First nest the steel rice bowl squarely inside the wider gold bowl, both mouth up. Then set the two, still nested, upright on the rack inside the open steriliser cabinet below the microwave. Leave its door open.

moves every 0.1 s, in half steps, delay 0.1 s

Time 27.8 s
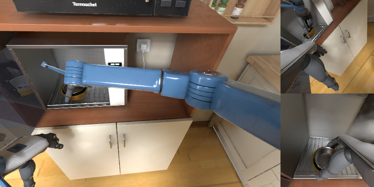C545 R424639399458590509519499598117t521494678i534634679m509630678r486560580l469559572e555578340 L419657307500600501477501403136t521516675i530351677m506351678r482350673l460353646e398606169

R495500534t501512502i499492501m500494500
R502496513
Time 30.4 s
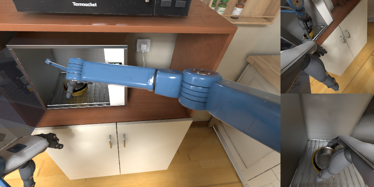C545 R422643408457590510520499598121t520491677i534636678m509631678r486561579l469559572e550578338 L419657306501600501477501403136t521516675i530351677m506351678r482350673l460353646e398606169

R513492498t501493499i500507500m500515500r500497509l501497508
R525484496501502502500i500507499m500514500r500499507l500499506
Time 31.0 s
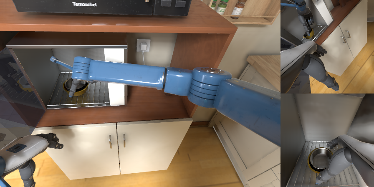C545 R429637405455589512522498597136t521484675i534649677m509649678r486558588l470555581e559578341 L419657307501600501477501403136t521516675i530351677m506351678r482350673l460353646e398606169

R521450432498504501500r500500503e520488513
R512454416499506498500e505494504
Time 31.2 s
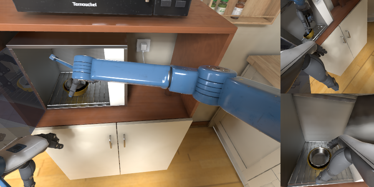C545 R432632400455588513525498597136t521484675i534649677m509649678r486558590l470555583e563578343 L419657306501600501477501403136t521516675i530351677m506351678r482350673l460353646e398606169

R499462403498506497500r500499502e486498495
R493470398496504495500r500499502e474498492
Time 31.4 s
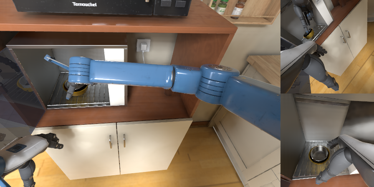C545 R433627391455588515527498596136t521484675i534649677m509649678r486558592l470555584e565577344 L419657306501600501477501403136t521516675i530351677m506351678r482350673l460353646e398606169

R490480397495502494500e469500488
R490490397495498494500e468504487
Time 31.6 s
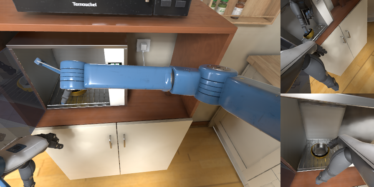C545 R432625380456589515529498596136t521484675i534649677m509649678r486557593l470555584e564577344 L419657306501600501477501403136t521516675i530351677m506351678r482350673l460353646e398606169

R495500406497494492500e475510486
R502510416498492494500e487514490
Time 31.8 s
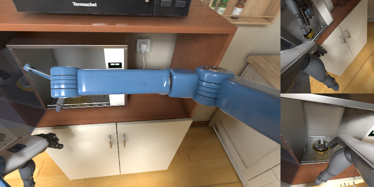C545 R431624370458590514528498596136t521484675i534649677m509649678r486557593l470555584e561578342 L419657307501600501477501403136t521516675i530351677m506351678r482350673l460353646e398606169

R511516429499490498500e506516495
R518518444498488501500e520518500
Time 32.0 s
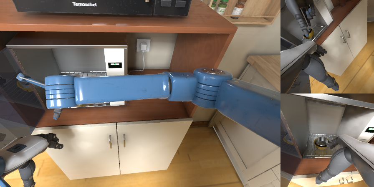C545 R431626361459590513525498597136t521484675i534649677m509649678r486557593l470555584e560579341 L419657306501600501477501403136t521516675i530351677m506351678r482350673l460353646e398606169

R514512469
hold
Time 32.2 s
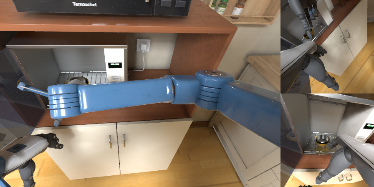C545 R433628356458590511521498598136t521484675i534649677m509649678r486557593l470555584e562581342 L419657306501600501477501403136t521516675i530351677m506351678r482350673l460353646e398606169

hold
hold
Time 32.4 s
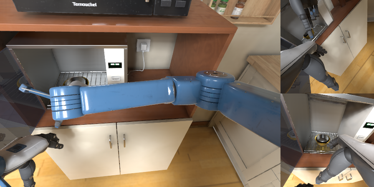C545 R433628356458590511521498598136t521484675i534649677m509649678r486557593l470555584e563582342 L419657307500600501477501403136t521516675i530351677m506351678r482350673l460353646e398606169

hold
hold
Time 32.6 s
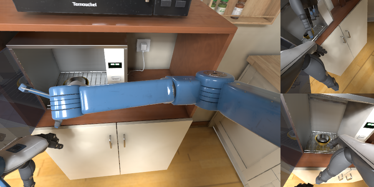C545 R433628356458590510521499598136t521484675i534649677m509649678r486557593l470555584e563582342 L419657306501600501477501403136t521516675i530351677m506351678r482350673l460353646e398606169

hold
hold
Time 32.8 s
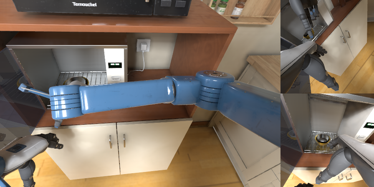C545 R433628356458590510521499598136t521484675i534649677m509649678r486557593l470555584e563582342 L419657306501600501477501403136t521516675i530351677m506351678r482350673l460353646e398606169

hold
hold
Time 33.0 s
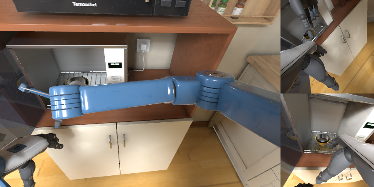C545 R433628356458590510521499598136t521484675i534649677m509649678r486557593l470555584e563582342 L419657306500600501477501403136t521516675i530351677m506351678r482350673l460353646e398606169

hold
hold
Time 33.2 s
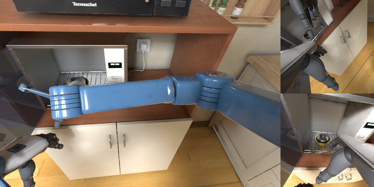C545 R433628356458590510521499598136t521484675i534649677m509649678r486557593l470555584e563582342 L419657306501600501477501403136t521516675i530351677m506351678r482350673l460353646e398606169

hold
hold
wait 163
done
